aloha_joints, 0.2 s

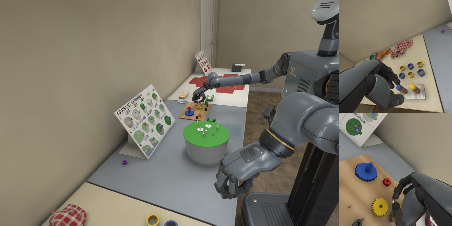R joints 0 59 -7 102 43 -56 26, 556 -469 49, 0 0 -100, 99 -14 0, 0, tips 17 34 107, 25 56 109, 6 44 65, -13 42 58. L joints 97 125 -101 100 -80 52 -173, 475 519 289, -1 -1 -100, -97 -25 1, 23, tips 16 -27 124, 25 -67 125, 6 -67 125, -13 -40 66. Torso joints 693. Base. Camera 565 835 662, 15 -87 -47, -99 -13 -7
[1.685, 2.190, -1.759, 1.746, -1.390, 0.908, -3.012, 0.24, 0.016, -0.027, 0.124, 0.025, -0.067, 0.125, 0.006, -0.067, 0.125, -0.013, -0.040, 0.066, -0.004, 1.028, -0.124, 1.773, 0.749, -0.973, 0.458, 0.00, 0.017, 0.034, 0.107, 0.025, 0.056, 0.109, 0.006, 0.044, 0.065, -0.013, 0.042, 0.058, 0.693, 0.000, 0.000, 0.000]

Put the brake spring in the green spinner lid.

[1.685, 2.190, -1.759, 1.746, -1.389, 0.908, -3.011, 0.24, 0.017, -0.027, 0.124, 0.025, -0.067, 0.125, 0.006, -0.067, 0.125, -0.013, -0.041, 0.066, -0.011, 1.054, -0.136, 1.868, 0.821, -0.980, 0.368, 0.00, 0.018, 0.037, 0.105, 0.025, 0.053, 0.107, 0.006, 0.044, 0.065, -0.013, 0.041, 0.059, 0.693, 0.000, 0.000, 0.000]
